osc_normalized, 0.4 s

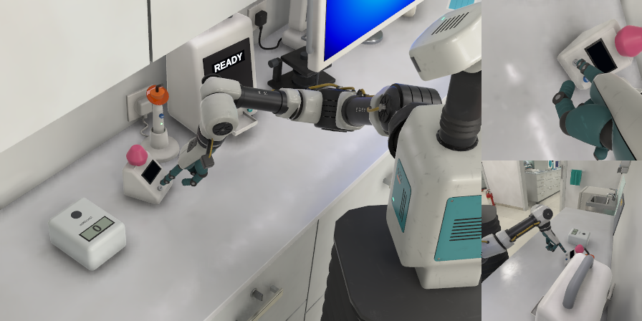R 394 -383 893, -38 -9 -92, 89 -31 -34, 0, tips 38 83 86, 27 145 95, 6 40 64, -10 38 59, -16 27 76. Camera 508 994 2140, -10 -75 -65, -99 11 4

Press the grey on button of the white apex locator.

[0.033, -0.015, -0.087, 0.002, -0.008, 0.000, 1.00, 0.000, 0.000, 0.000, 0.000, 0.000, 0.000, 0.000, 0.000, 0.000, 0.000, 0.000, 0.000, -0.014, 0.004, -0.024]
